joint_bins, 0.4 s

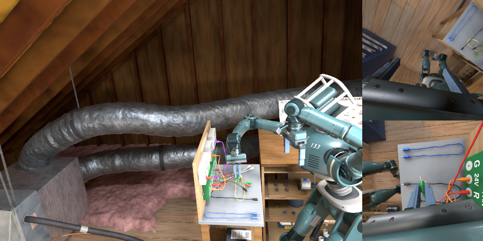R joints 96 51 -92 108 103 -73 -25, 453 -152 163, 6 33 -94, 98 -17 0, 12. L joints 160 47 -118 98 -42 111 -132, 331 250 448, 0 0 -100, 0 -100 0, 110. Torso joints 375. Base. Camera 886 1316 1038, -10 -94 -32, -98 14 -11

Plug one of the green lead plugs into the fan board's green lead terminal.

126 112 124 127 100 148 208 1 128 128 128 128 128 128 128 255 128 128 128 128
